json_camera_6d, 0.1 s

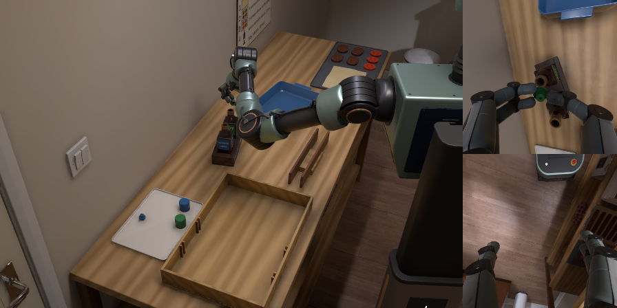R 781 -102 1890, 0 78 63, -100 -3 5, 126, tips 0 -75 146, 12 74 147, -12 74 147. L 5 -189 1880, -17 56 81, 77 59 -25, 14, tips 0 18 129, 12 -13 131, -12 -13 130. Base. Camera 1229, 0 -78 -63
{"right": {"position": [0.781, -0.102, 1.890], "rotation": [-0.057, 0.627, -0.777, -0.998, -0.034, 0.046], "gripper": 0.126, "thumb": [0.000, -0.075, 0.146], "index": [0.012, 0.074, 0.147], "middle": [-0.012, 0.074, 0.147]}, "left": {"position": [0.005, -0.189, 1.880], "rotation": [0.617, -0.578, 0.534, 0.767, 0.593, -0.245], "gripper": 0.014, "thumb": [0.000, 0.018, 0.129], "index": [0.012, -0.013, 0.131], "middle": [-0.012, -0.013, 0.130]}, "base": [0.000, 0.000, 0.000]}

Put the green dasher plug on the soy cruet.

{"right": {"position": [0.781, -0.102, 1.890], "rotation": [-0.057, 0.627, -0.777, -0.998, -0.034, 0.046], "gripper": 0.126, "thumb": [0.000, -0.075, 0.146], "index": [0.012, 0.074, 0.147], "middle": [-0.012, 0.074, 0.147]}, "left": {"position": [-0.009, -0.189, 1.881], "rotation": [0.611, -0.533, 0.585, 0.787, 0.492, -0.373], "gripper": 0.000, "thumb": [0.000, 0.012, 0.126], "index": [0.012, -0.009, 0.129], "middle": [-0.012, -0.009, 0.128]}, "base": [0.000, 0.000, 0.000]}
